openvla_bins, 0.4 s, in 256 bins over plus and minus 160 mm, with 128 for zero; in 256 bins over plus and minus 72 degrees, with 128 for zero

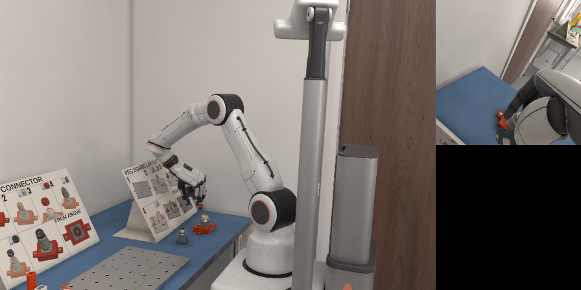R -104 236 1778, 0 93 38, 99 4 -10, 7, tips 21 46 177, 22 88 178, 9 60 104, -14 58 91, -30 55 84. Base. Camera 614, 3 -99 -15

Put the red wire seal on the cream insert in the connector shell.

140 128 211 139 136 139 15 128 128 128 128 128 128 128 129 129 128 128 129 128 128 128 128 128 128
